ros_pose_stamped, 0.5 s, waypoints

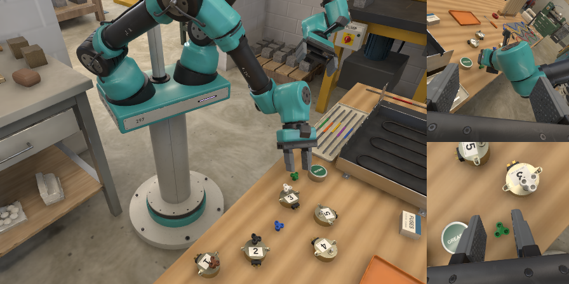R 682 101 856, 58 -26 -77, -38 -93 3, 36. L 510 293 1043, 73 -66 -20, -56 -73 39, 94. Camera 1074 -411 1444, -66 40 -64, 52 85 0
right_pose: {position: {x: 0.6818, y: 0.1006, z: 0.8560}, orientation: {x: 0.925, y: -0.176, z: 0.328, w: 0.080}}
right_gripper: {position: 0.0360}
left_pose: {position: {x: 0.5099, y: 0.2930, z: 1.0427}, orientation: {x: 0.763, y: -0.127, z: 0.534, w: 0.342}}
left_gripper: {position: 0.0940}

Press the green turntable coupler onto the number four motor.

right_pose: {position: {x: 0.6795, y: 0.1035, z: 0.8538}, orientation: {x: 0.944, y: 0.133, z: 0.299, w: -0.040}}
left_pose: {position: {x: 0.5099, y: 0.2929, z: 1.0427}, orientation: {x: 0.763, y: -0.127, z: 0.534, w: 0.342}}
